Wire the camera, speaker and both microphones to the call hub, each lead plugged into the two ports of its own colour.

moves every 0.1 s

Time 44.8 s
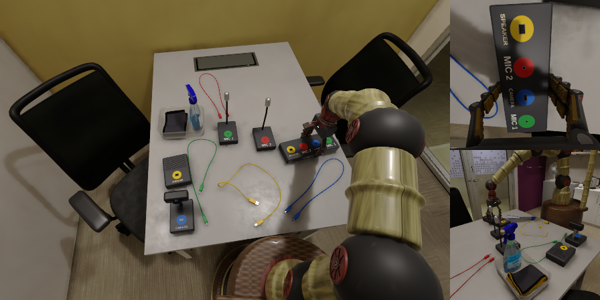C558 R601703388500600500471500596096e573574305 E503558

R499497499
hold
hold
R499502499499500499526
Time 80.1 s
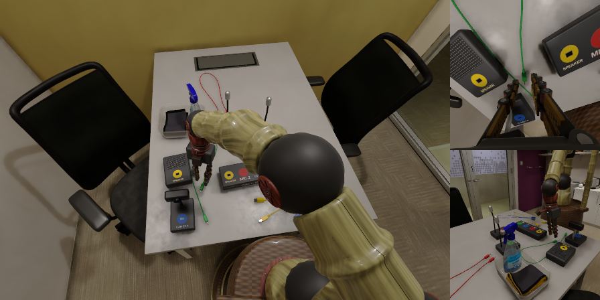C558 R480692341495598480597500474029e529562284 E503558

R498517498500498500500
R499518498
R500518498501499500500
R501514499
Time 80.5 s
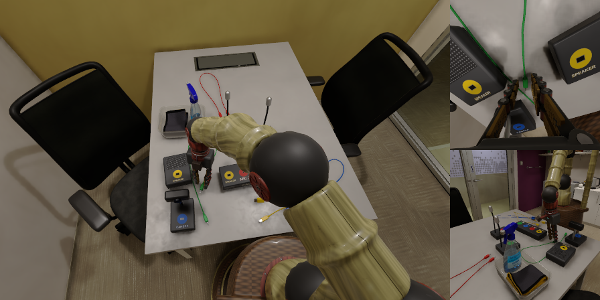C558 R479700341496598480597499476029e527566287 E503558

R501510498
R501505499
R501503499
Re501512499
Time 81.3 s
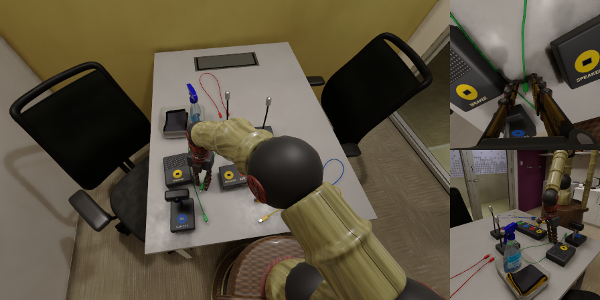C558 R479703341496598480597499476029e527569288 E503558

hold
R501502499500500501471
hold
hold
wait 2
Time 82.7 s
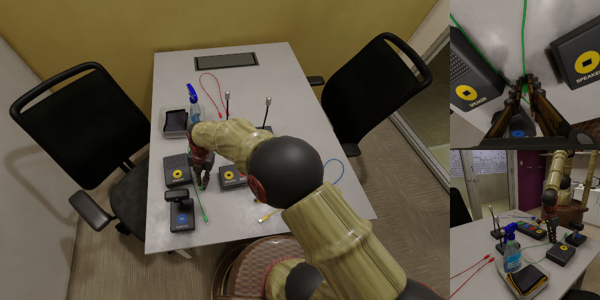C558 R479704341496598480597499476012e527569288 E503558

R505485512506501497500
R508478519513503494500
R510476523519505490500
R512474527523506488500
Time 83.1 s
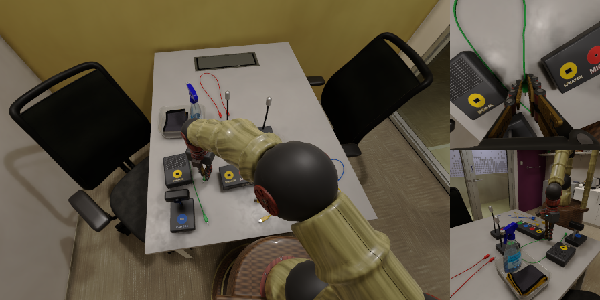C558 R483695350506600501595495470012e529565282 E503558

R513473531526506486500
R515472535527507486500
R515472538528507486500
R517474540528507486500
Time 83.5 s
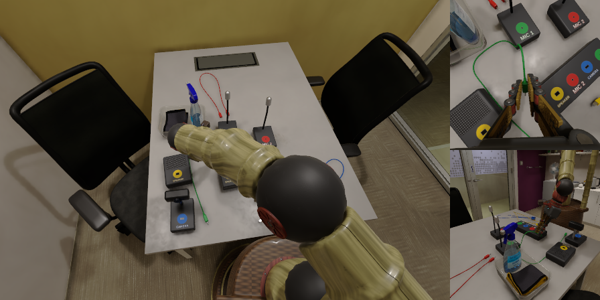C558 R489685366526589536590490458012e529563276 E503558

R518477541528506485500
R519481541528506485500e483517510
R518485539528507486500e478519518
R517490537529507486500e474524524
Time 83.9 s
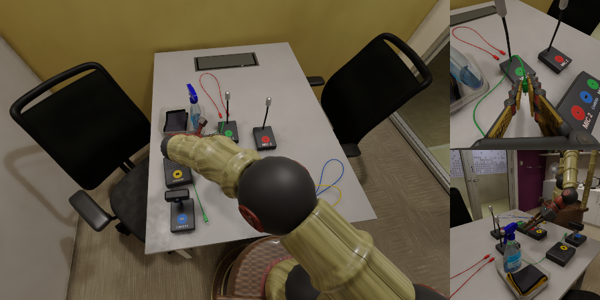C558 R496678383547562562583492445012e523570279 E503558

R516496535529506486500
R514501529526505487500
R512505523522504489500
R511509519518503491500
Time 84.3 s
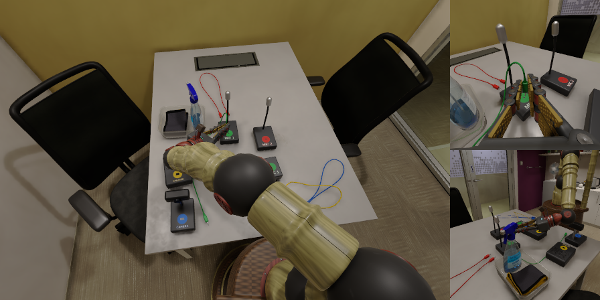C558 R502680395561529574578498437012e513584289 E503558

R510512515513502494500
R507511509507501497500
R504507504
R502503500
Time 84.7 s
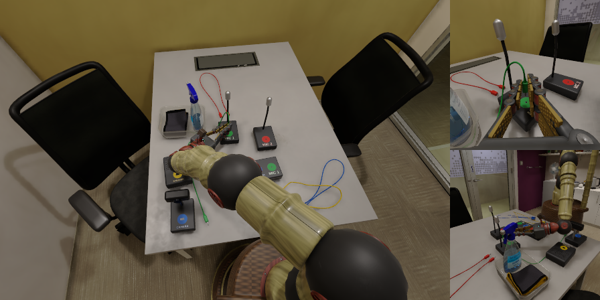C558 R504684399563520575577500436012e510594294 E503558

R501500499500500500500
R501498499
hold
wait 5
R500503498
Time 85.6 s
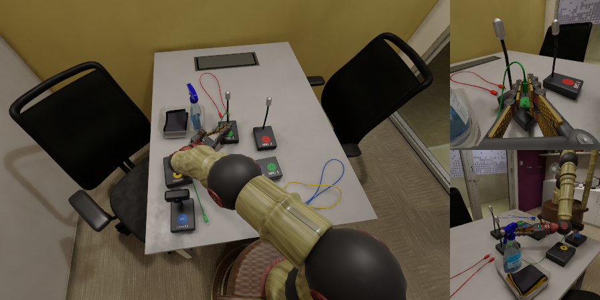C558 R504685399563520575577500436012e510594294 E503558

R500508497
R500509498
R501507499
R502505499
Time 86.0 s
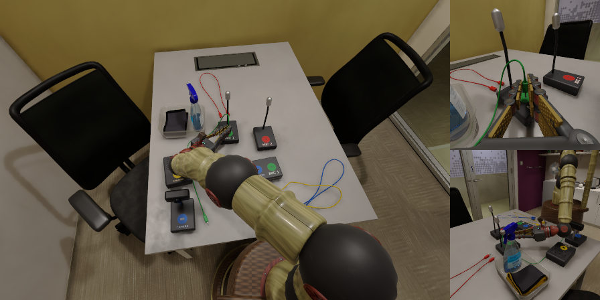C558 R504689399563520575577500436012e509597295 E503558

R502503499
R502502500
R502502500
R501502500
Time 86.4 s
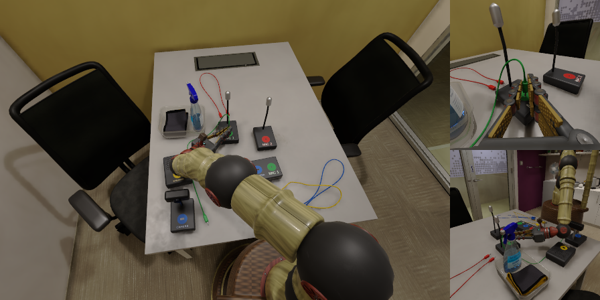C558 R504691399563520575577500436012e508598296 E503558

R500503499
R500503498500500500500
hold
hold
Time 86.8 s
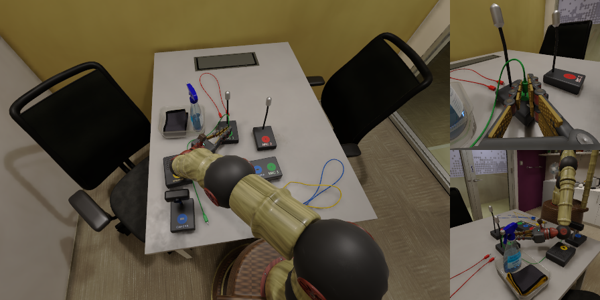C558 R504691399563518575576500435012e507599297 E503558

R501502498
hold
R501506498
R501510499498500502500
R501512499
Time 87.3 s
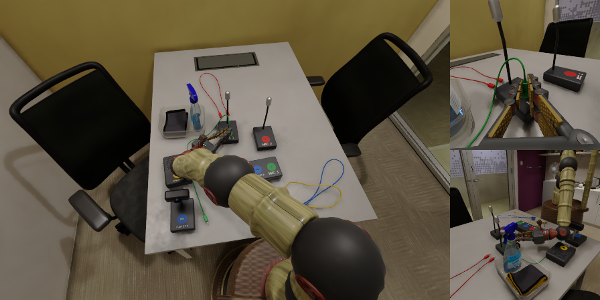C558 R504693400564520575576500435012e507600297 E503558

R501509499498500502500
R501508499
hold
hold
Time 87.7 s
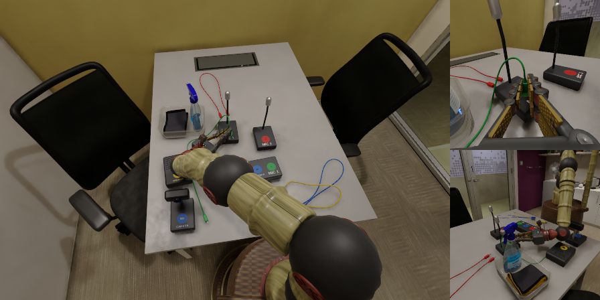C558 R504694400564520574576500435012e506601299 E503558

R500502498499499501500
R500499498500499501500
R500497498
R500496498
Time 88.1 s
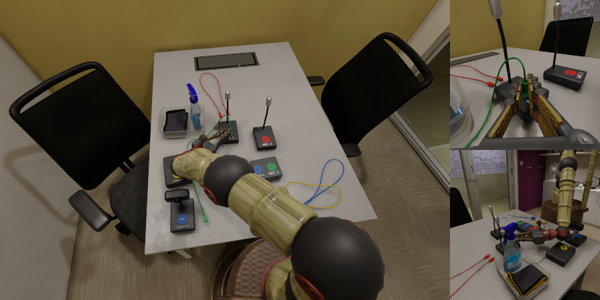C558 R504694399563520575576500435012e507600297 E503558

R500495498
R500495498501500500500
hold
hold
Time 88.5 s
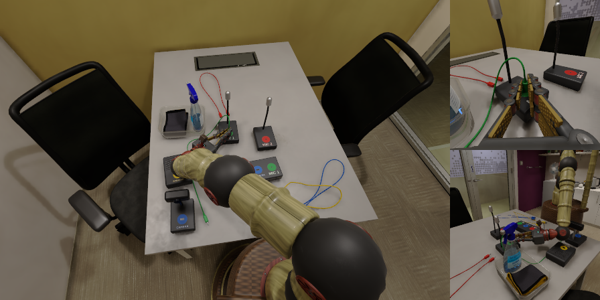C558 R505694399563520575576500436012e508600296 E503558

R500495498501500500522
hold
hold
hold
hold
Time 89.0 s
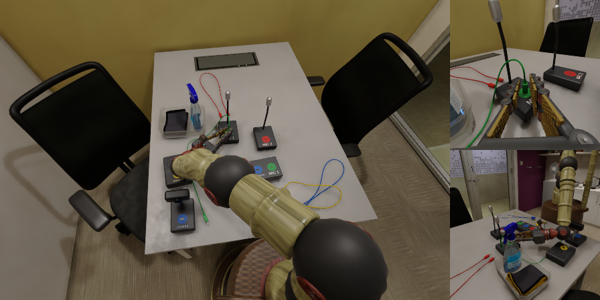C558 R504693399563520575576500436026e507600297 E503558

hold
hold
hold
hold
hold
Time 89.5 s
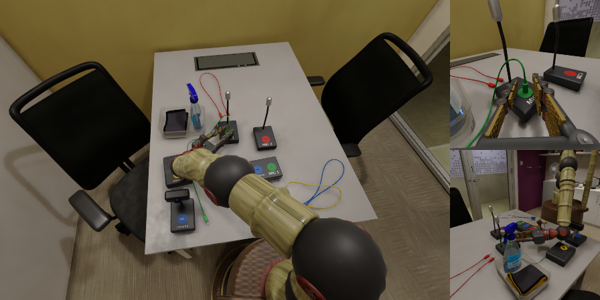C558 R504693399563520575576500435034e507600297 E503558

R496497493
R491494488
R490483486
R492470487
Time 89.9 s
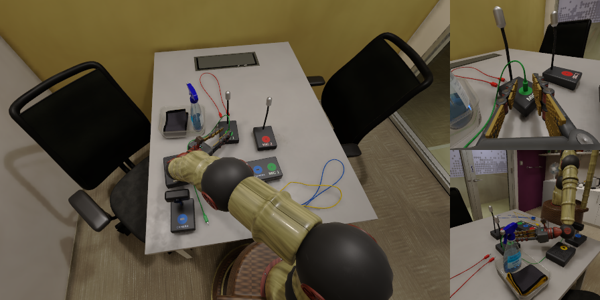C558 R501689394563520575577500436034e507598294 E503558

R493455486500499500500
R493446482499497500500
R491448473498490501500
R490457466497484502500
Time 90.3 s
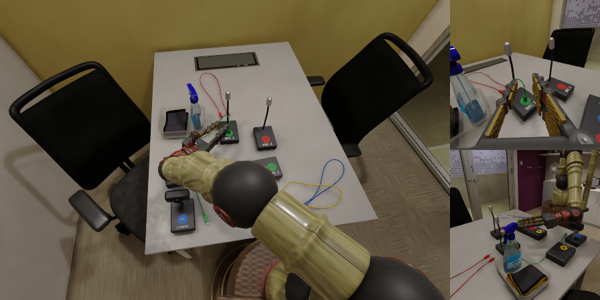C558 R497669385554522581583500445034e513581283 E503558

R491469461496480503500
R492479461494478503500
R493486459491477503500
R492490454489477503500
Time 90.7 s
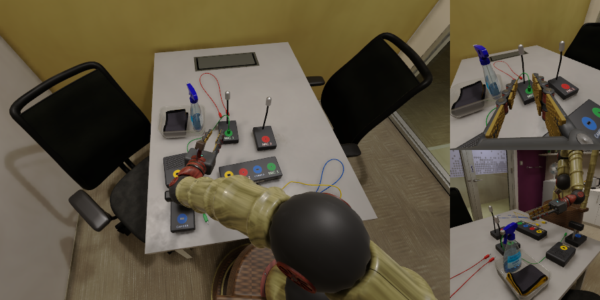C558 R493660369524533591597500475034e532565264 E503558

R491493450487478502500
R490498444483477501500
R491503441480477500500
R492507440478478499500
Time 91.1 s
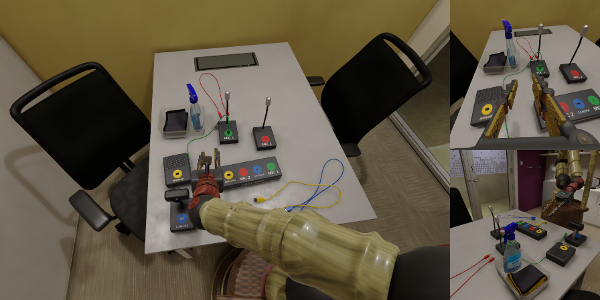C558 R489661345493555583600499509034e554553247 E503558

R492510441476480497500
R492514444475482495500
R493518447474484493500
R493524450475486492500
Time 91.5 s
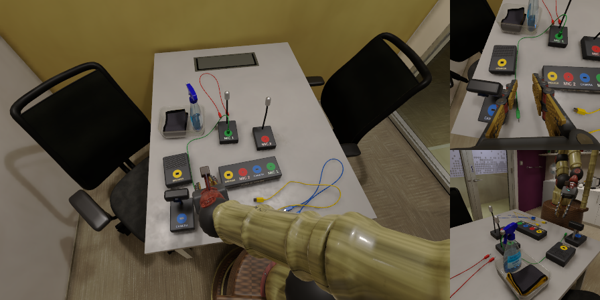C558 R486668322481581556594499534034e560538243 E503558

R493529453478488492500
R495534460485492495500e460483527
R498536470492497498500e468501518
R501533480
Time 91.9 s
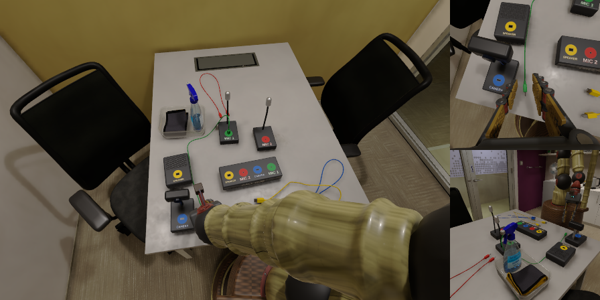C558 R485681307482590539591500542034e548531251 E503558

R502528489
R500517495
R500510498
R500503499
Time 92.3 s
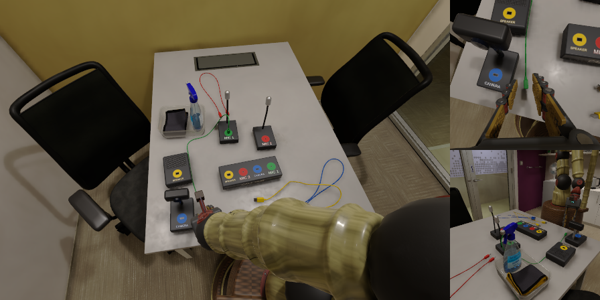C558 R484689305482591539591500542034e544537253 E503558

hold
hold
R501499499
R501500499
R501505500
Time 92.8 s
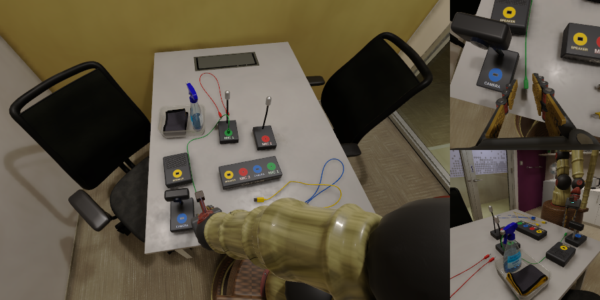C558 R484689305482591538591500542034e544537253 E503558

R501512500
R501520500
R502523500
R502519500
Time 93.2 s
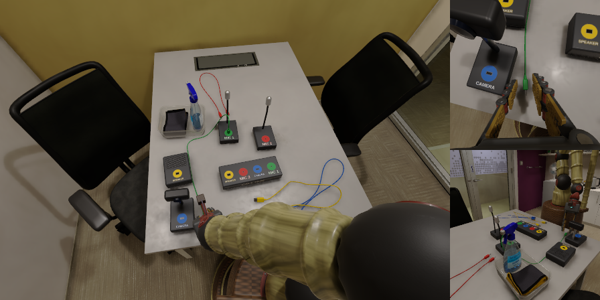C558 R485699305482591538591500542034e542544254 E503558

R501513500
R501507499
R501504499
hold
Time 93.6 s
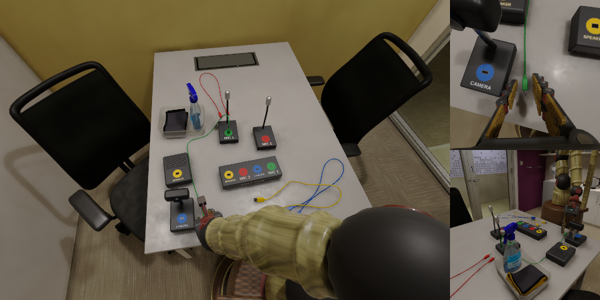C558 R485702306482591539591500542034e541548254 E503558

hold
R501500499500499500466
hold
R501500499500500500500
hold
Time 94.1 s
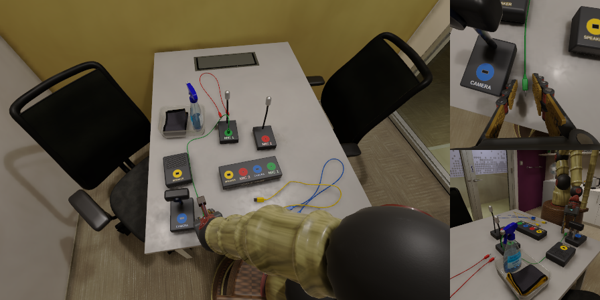C558 R485702306482591538590499543034e541548255 E503558

hold
hold
hold
hold
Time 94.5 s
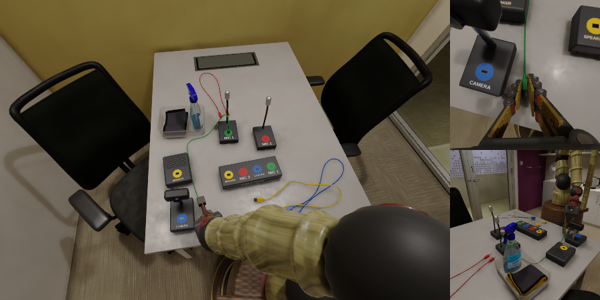C558 R485702305483591538590499543013e541548255 E503558

hold
hold
hold
hold
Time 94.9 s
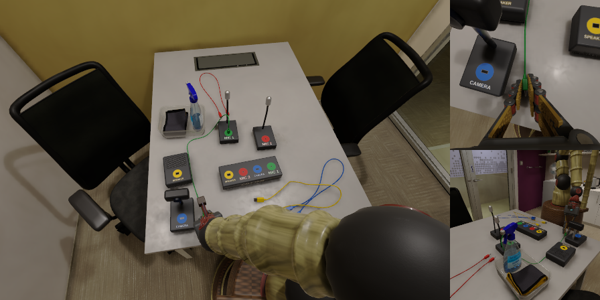C558 R485702305482591538590500543012e541548255 E503558

R501488500
R500477501
R500464505
R499455509500502500500
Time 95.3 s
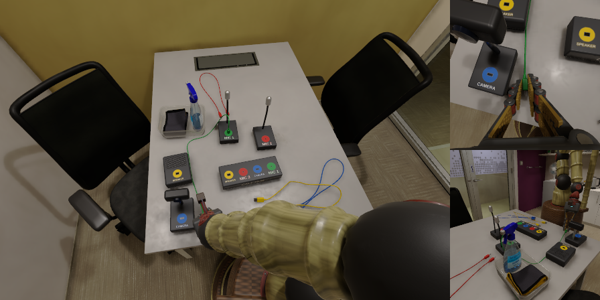C558 R485694307482590539590500543012e543541254 E503558

R498447516500508500500
R498446523500514499500e506469498
R499450528500522499500
R501455529501528500500
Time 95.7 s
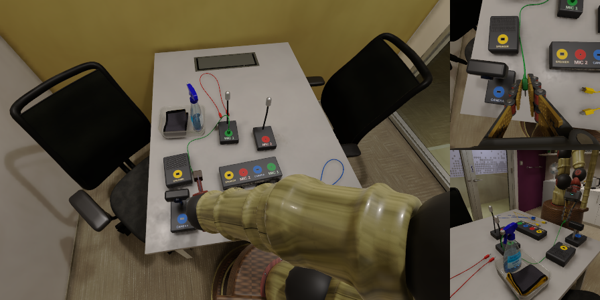C558 R484673316489591541597500524012e546528252 E503558

R502464527501530499500
R502470526501531499500
R503475524501532500500
R504478523501532500500
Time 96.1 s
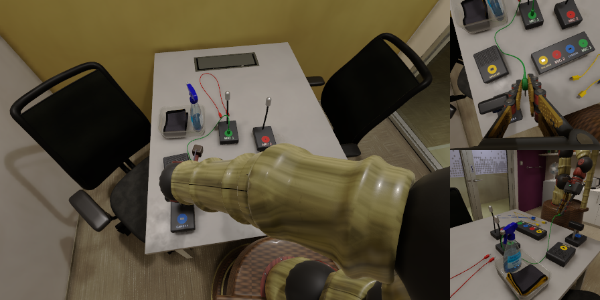C558 R484660327508591541598500480012e542527255 E503558

R506480523501531500500
R506482524501530499500
R508483524500531499500
R509484524501531500500
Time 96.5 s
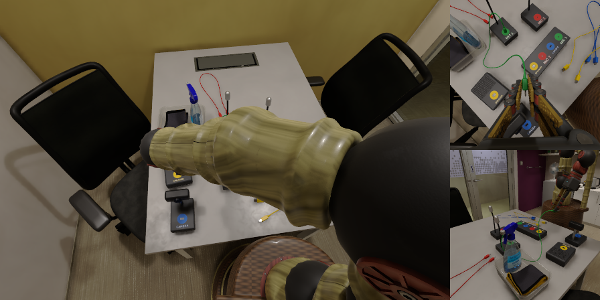C558 R487653337526591532579499438012e534528263 E503558

R511486525501530500500
R512487524501530500500
R513488524501530500500
R515489524501530499500
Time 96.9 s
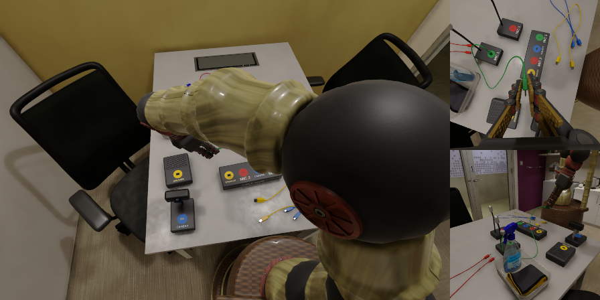C558 R491648348538591518543500410012e529530272 E503558

R517491524501530499500
R517492523501531500500
R519493522501531500500
R520494522500530500500
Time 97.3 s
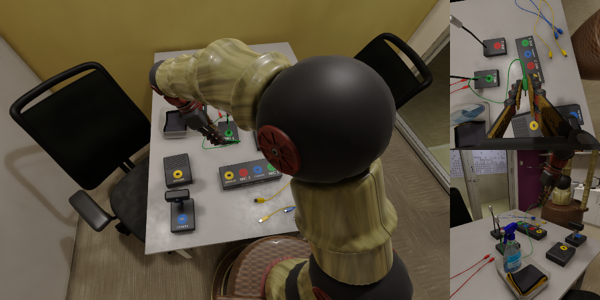C558 R497645357542591502504500400012e526534284 E503558

R522495521500530499500
R523496520501530499500
R524498519501530500500
R525498518501530500500
